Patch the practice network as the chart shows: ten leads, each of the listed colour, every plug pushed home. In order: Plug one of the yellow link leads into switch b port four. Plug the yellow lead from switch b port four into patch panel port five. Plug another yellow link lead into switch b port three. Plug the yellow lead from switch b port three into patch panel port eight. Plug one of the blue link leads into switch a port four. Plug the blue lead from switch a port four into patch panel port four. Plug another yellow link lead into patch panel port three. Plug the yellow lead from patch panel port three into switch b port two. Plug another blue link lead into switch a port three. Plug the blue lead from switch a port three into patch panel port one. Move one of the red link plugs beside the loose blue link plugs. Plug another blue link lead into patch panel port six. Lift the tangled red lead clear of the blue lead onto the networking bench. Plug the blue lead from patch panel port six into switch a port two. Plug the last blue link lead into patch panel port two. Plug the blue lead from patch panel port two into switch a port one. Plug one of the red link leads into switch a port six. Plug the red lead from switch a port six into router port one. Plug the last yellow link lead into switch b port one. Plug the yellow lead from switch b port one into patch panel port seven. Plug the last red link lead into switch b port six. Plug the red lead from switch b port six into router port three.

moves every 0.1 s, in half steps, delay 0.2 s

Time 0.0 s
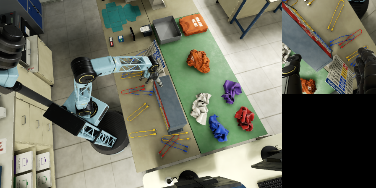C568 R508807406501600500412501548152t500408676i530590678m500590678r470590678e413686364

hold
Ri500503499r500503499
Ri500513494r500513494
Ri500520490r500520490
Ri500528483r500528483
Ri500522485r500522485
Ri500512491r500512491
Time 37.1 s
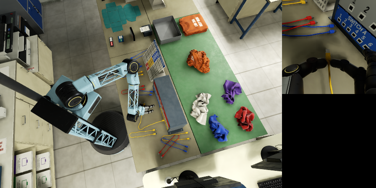C568 R488903382537570561591485462006t500483658i530604672m500513660r470602672e465777425

hold
Ri500507494r500508494
Rr500504496
hold
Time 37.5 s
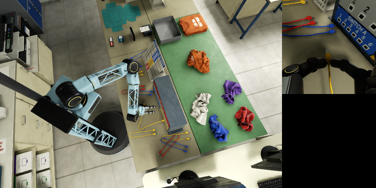C568 R488903382537570561591485462006t500483658i530624657m500513660r470623658e465777425

hold
hold
R504492494500510500500
R510482489500520500500
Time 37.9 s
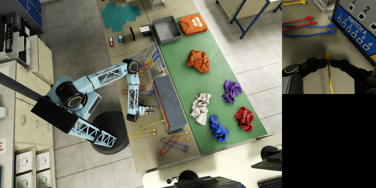C568 R488903382537570561591485462006t500483658i530626655m500513660r470621660e465777425

R516474482500528500500
R518472478498534501500e520454491
R519470475498536501500e518448496
R518468478498538501500e516444497
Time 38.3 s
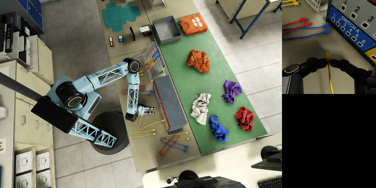C568 R490900380543570557586485452006t500483658i530626655m500513660r470621660e467773424

R519470475500538500500e519444493
R520472477500538500500e516446492
R520474477498536501500e513446494
R518474478499536503500e511444495
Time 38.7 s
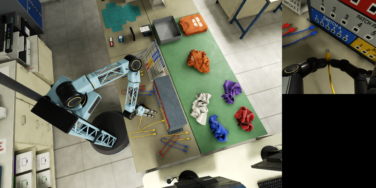C568 R495894375556570543571486431006t500483658i530626655m500513660r470621661e471762423

R518476478499538503500e507446497
R520478477498538501500
R520480477498538501500
R521482479498538501500
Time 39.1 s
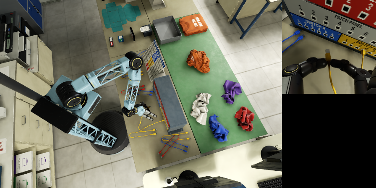C568 R499888369566571525548487413006t500483658i530626655m500513660r470621661e474748421

R527484478498538501500
R534488482498536501500e502454495
R552502493500528500500e500468500
R570514507500518500500e501482497
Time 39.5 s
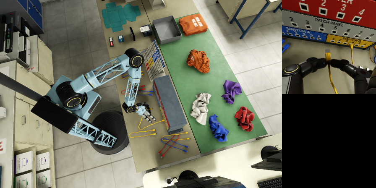C568 R505885364570572506523486404006t500483658i530626655m500513660r470621661e476738419

R570518513498508501500e501492497
R555512514e501494497
R530504508e500496500
Re500498500
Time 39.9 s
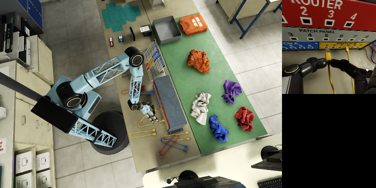C568 R516887365570572499512487402006t500483658i530626655m500513660r470621661e476736418

hold
hold
R513500505
R525500510
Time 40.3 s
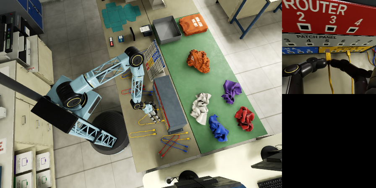C568 R520888366570572498512486402006t500483658i530626655m500513660r470621661e476735418

R524500509
R513500505501500502500
R507498501
R507498501
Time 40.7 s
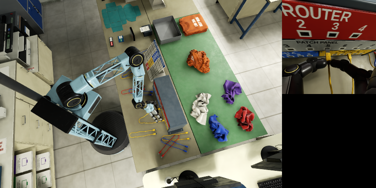C568 R524888367570572498512486402006t500483658i530626655m500513660r470621661e476734418

hold
R503500501
hold
hold
R508502503
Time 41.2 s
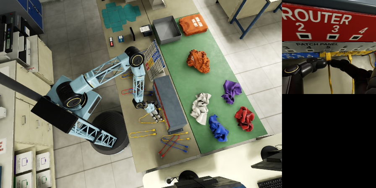C568 R525888367569572499512486402006t500483658i530626655m500513660r470621661e477733417

R515502504
R520502504
R520504506499500498500e496510506
R523504507
R523504507
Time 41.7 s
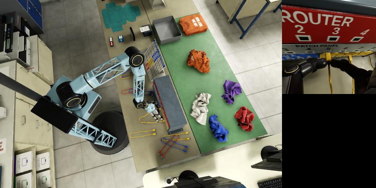C568 R526888368569572499512486402007t500483657i530626655m500513660r470621661e477734417

hold
hold
R507502501t500504498m500493497r500503497
R500500500t500501500m500499500r500501500
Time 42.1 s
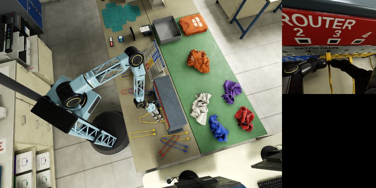C568 R527888368570572498512486402007t500483657i530626655m500513660r470621661e476734418

R497500499t500499500m500501500
R495500498r500501499
R482494495t500498500m500502500r500499501
R468486489m500502500r500497502
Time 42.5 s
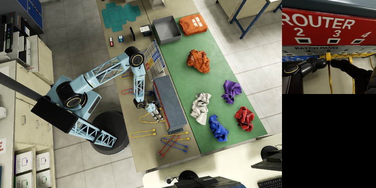C568 R527888368570572499512486402007t500483657i530626655m500513660r470620661e476734418

R450478473t500495500m500506500r500501499e501492497
R439476456i500499501r500504497e505500491
R444488429r500505495e518518472
R459504409501498497500m500502500r500503497e531540452
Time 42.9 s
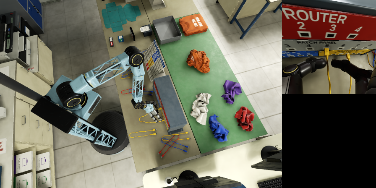C568 R519885364570572498512486402014t500479657i530626655m500517660r470620661e477733417

R470518395i500499501r500502498e538558436
R473528396501498497500t500500501r500505496e537568427
R475532399e530574428
R474538402499498498500r500503497
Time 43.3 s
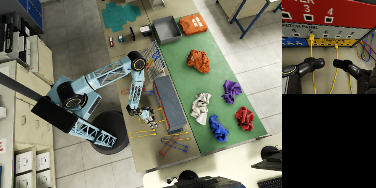C568 R511886346570571499513486402020t500477657i530625656m500520660r470621660e483743406

R475546406499498498500
R478550411e516580426
R481554432e507576439
R486550456e499564461
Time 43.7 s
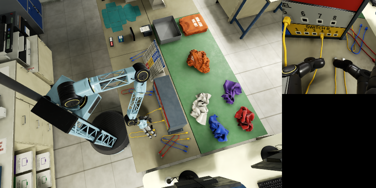C568 R506895326571570500514486402020t500477658i530625657m500520660r470624657e488759391

R492534479
R497514493500500500500
hold
hold
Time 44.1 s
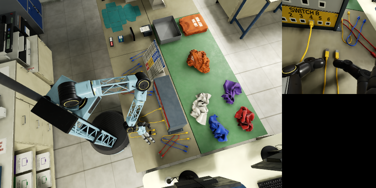C568 R504903318571570500514486402019t500477658i530625657m500520660r470625657e488768385

R512516503
R526532503500502500500
R529542504
R521540503
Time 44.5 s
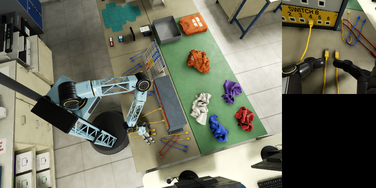C568 R506905318572570500514486402019t500477658i530625657m500520660r470625657e488769384

R512534503e494524501
R507526501
R503514501
hold
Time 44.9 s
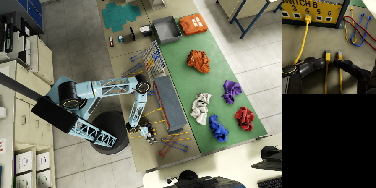C568 R510912318572570500514486402019t500477658i530625657m500520660r470625657e487773383

hold
Rt500503500m500497500
Rt500505500m500495500
R499502498
Rt500504500m500495500
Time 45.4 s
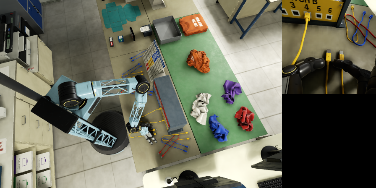C568 R510914319571570500513486402017t500479658i530625657m500519660r470625657e487774383

Rt500503500m500495500
Rt500503500m500495500
Rt500499500m500499500
Rt500505497i500497503m500490494r500497503
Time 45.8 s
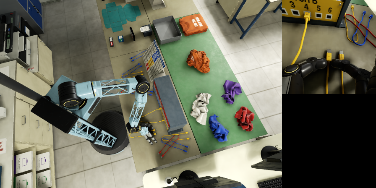C568 R510914318571570500514486402007t500483658i530625657m500514660r470625657e487774383

Rt500511493i500493506m500481488r500493506
Rt500515490i500493506m500475483r500493506
Ri500492506r500492506
Rt500517490i500492506m500474483r500492506
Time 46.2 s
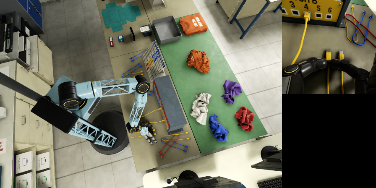C568 R510914318571570500513486402006t500483658i530622659m500513660r470622659e487774383

Ri500492506r500492506
Rt500517489i500492505r500492506
R501502502i500492505m500474482r500492505
Ri500492505r500492505
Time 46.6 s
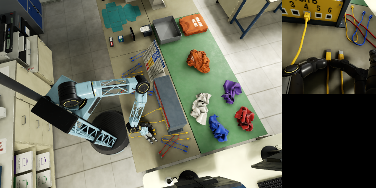C568 R510914318571570499513485402006t500483658i530612667m500512660r470616664e487774383

R498492501i500492505r500492505
R494476501
R485456501i500497501r500492505
R474442497t500516489i500499500m500476484r500492505e506464513
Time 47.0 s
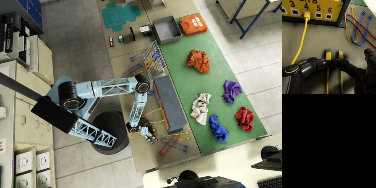C568 R509913318571570499514485402006t500483658i530602674m500512660r470610668e487772384

R474450497t500513491i500498500m500480487r500492505e503472512
R486474498t500515490i500496501m500478485r500491504
Rt500517489i500496502m500475483r500495503
Rt500514491i500495502m500480487r500495502
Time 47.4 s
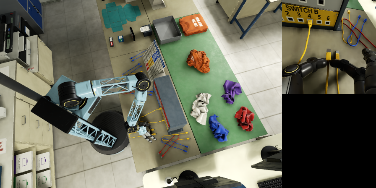C568 R505903318571570499513486402006t500483658i530598675m500512660r470601674e488767386

Rt500510493i500494503m500485491r500494503
Rt500508495i500502499m500488493r500503498
Ri500516492r500516491
Rr500516491
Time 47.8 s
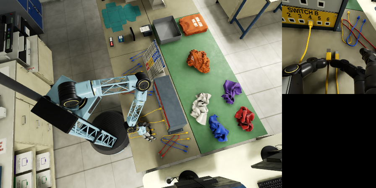C568 R505903318571570500514486402006t500483658i530593677m500512660r470595676e488767385

Ri500516491r500515490
Ri500515490r500515489
Ri500514489r500514490
Ri500511491r500509493
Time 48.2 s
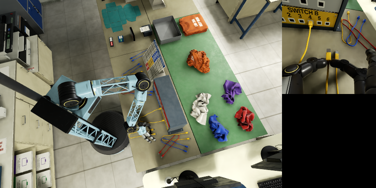C568 R505903318571570500514486402006t500483658i530611668m500512660r470612667e488767385

Rr500506495
Ri500506495
hold
hold
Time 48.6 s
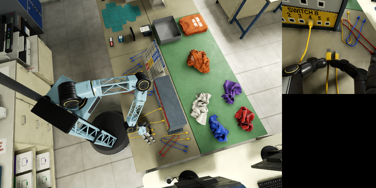C568 R505903318571570500514486402006t500483658i530622660m500512660r470625657e488767385

R497484526503498501500
R495468555505494502500
R495458584510490502500e495450546
R496462595512488501500e493452550
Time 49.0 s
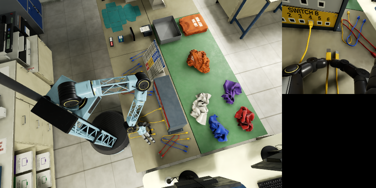C568 R504901321571570501514487402006t500483658i530625657m500512660r470626656e488763388

R518488589512490501500e492466539
R542520575508492503500e492484526
R571542553e494502512
R585546535e497508504
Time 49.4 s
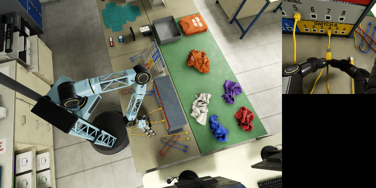C568 R506896339570571511521494402006t500483658i530625656m500512660r470626656e486756396

R579534522e499508498
R560518516e501500497
R533506509500500500500e501494502
R512500506
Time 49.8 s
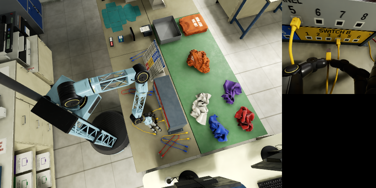C568 R522905346569571513523495403006t500483658i530625656m500512660r470626656e486757397

R501498502
hold
hold
R510500502501500502500
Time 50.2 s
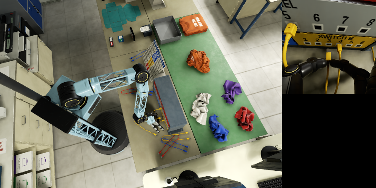C568 R525905347569571513523495403006t500483658i530625656m500512660r470626656e486757397

R520500504
R519500502503500501500
hold
R500500500500500500500
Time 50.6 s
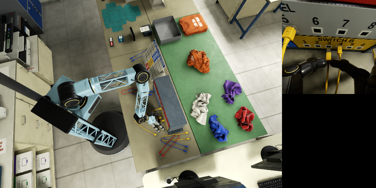C568 R527905348569571514523496403006t500483658i530625656m500512660r470626656e486756396

R498498501
hold
R503500501
R505500502498500501500
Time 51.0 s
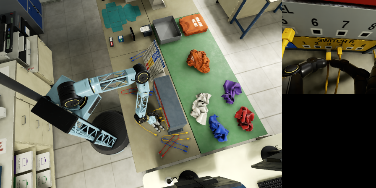C568 R527905348569571514523496403006t500483658i530625656m500512660r470626656e486756396

R506500504
R509498505
R508500503
R507500501
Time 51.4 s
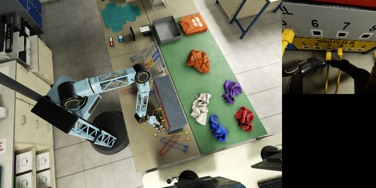C568 R529905348569572513523496403006t500483658i530625656m500512660r470626656e486755396

hold
hold
R503500501
hold
